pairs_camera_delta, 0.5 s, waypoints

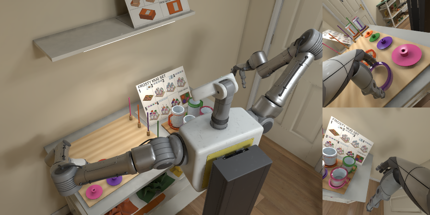R 462 -161 1644, -1 77 64, -42 -58 69, 104, tips 9 -10 133, 25 112 135, 7 113 135, -11 113 131. L -440 389 1530, 0 77 64, -87 32 -38, 84, tips 10 -1 134, 26 -101 136, 7 -101 135, -11 -45 62. Base. Camera 1320, 1 -76 -64

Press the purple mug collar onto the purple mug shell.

R: position x=+1 y=+0 z=+0 rotation rx=+0.0 ry=-0.1 rz=+0.0 | L: position x=+65 y=-69 z=-11 rotation rx=+0.1 ry=+0.6 rz=+0.3 grip=-15 thumb thumb_x=+1 thumb_y=-34 thumb_z=-1 index index_x=-2 index_y=+17 index_z=+1 middle middle_x=+0 middle_y=+17 middle_z=-1 ring ring_x=+0 ring_y=-1 ring_z=-2 | base forward=+0 left=+0 turn_left=+0.0
